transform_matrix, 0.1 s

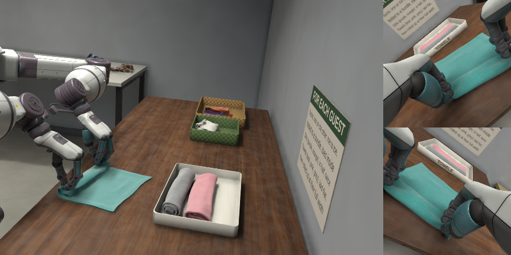R 630 -135 842, 2 0 -100, 100 -3 2, 0, tips 22 45 154, 30 65 155, 6 62 155. L 651 46 843, 2 0 -100, -98 18 -2, 0, tips 21 -50 154, 30 -62 155, 6 -63 154. Base. Camera 1093 -1069 1402, -10 94 -33, 99 14 9
right matrix: 0.030 0.999 0.023 0.630 1.000 -0.030 -0.005 -0.135 -0.004 0.024 -1.000 0.842; gripper: 0.000; thumb: 0.022 0.045 0.154; index: 0.030 0.065 0.155; middle: 0.006 0.062 0.155
left matrix: -0.181 -0.983 0.023 0.651 -0.983 0.181 -0.001 0.046 -0.003 -0.022 -1.000 0.843; gripper: 0.000; thumb: 0.021 -0.050 0.154; index: 0.030 -0.062 0.155; middle: 0.006 -0.063 0.154
base: 0.000 0.000 0.000

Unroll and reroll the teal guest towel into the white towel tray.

right matrix: 0.038 0.996 -0.082 0.635 0.999 -0.038 0.004 -0.136 0.001 -0.082 -0.997 0.851; thumb: 0.022 0.062 0.149; index: 0.029 0.053 0.151; middle: 0.006 0.057 0.152
left matrix: -0.190 -0.978 -0.082 0.657 -0.982 0.190 0.007 0.045 0.008 0.082 -0.997 0.851; thumb: 0.022 -0.066 0.148; index: 0.029 -0.052 0.150; middle: 0.006 -0.059 0.152
